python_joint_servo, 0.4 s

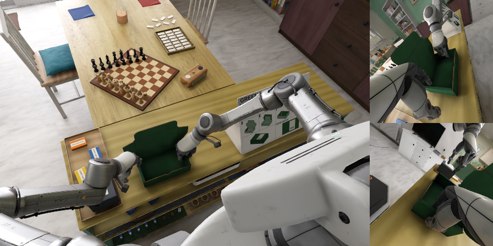R joints 60 43 -109 81 -40 18 91, 501 -93 781, -1 0 -100, -1 100 0, 0, tips 17 40 134, 18 62 134, 7 49 67, -11 46 61. L joints 64 60 -114 115 -2 -23 78, 491 152 870, 0 0 -100, -59 81 0, 40, tips 12 -12 134, 17 -90 136, 7 -47 81, -11 -44 71. Torso joints 845. Base. Camera 73 176 1779, 50 -29 -82, -43 -90 6
right.servo_j([1.040, 0.746, -1.901, 1.417, -0.700, 0.317, 1.588])
right.gripper.move(0.000)
right.move_thumb(0.017, 0.040, 0.134)
right.move_index(0.018, 0.062, 0.134)
right.move_middle(0.007, 0.049, 0.067)
right.move_ring(-0.011, 0.046, 0.061)
left.servo_j([1.112, 1.048, -1.993, 2.014, -0.036, -0.403, 1.365])
left.gripper.move(0.040)
left.move_thumb(0.012, -0.012, 0.134)
left.move_index(0.017, -0.090, 0.136)
left.move_middle(0.007, -0.047, 0.081)
left.move_ring(-0.011, -0.044, 0.071)
torso.move(0.845)
base.move(0.000, 0.000, 0.000)

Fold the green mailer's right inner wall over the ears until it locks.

right.servo_j([1.042, 0.750, -1.904, 1.427, -0.705, 0.305, 1.590])
right.gripper.move(0.002)
right.move_thumb(0.017, 0.037, 0.134)
right.move_index(0.018, 0.065, 0.134)
left.servo_j([1.054, 1.154, -1.902, 1.921, 0.016, -0.376, 1.446])
left.move_thumb(0.013, -0.012, 0.134)
left.move_ring(-0.011, -0.044, 0.072)
